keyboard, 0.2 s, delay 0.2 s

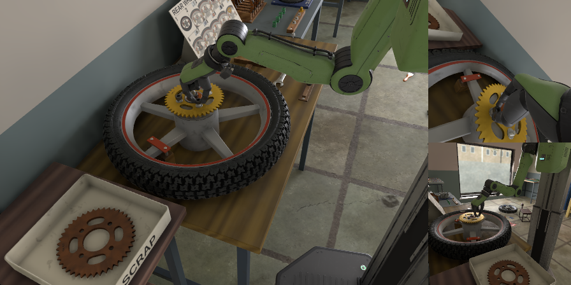R -80 594 786, 3 99 13, -98 0 21, 4, tips 16 32 124, 16 59 126, 7 44 63, -10 43 56. Base. Camera 777, -4 70 71, 100 6 0

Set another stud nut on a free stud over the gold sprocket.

> f1 k1 e2 x4
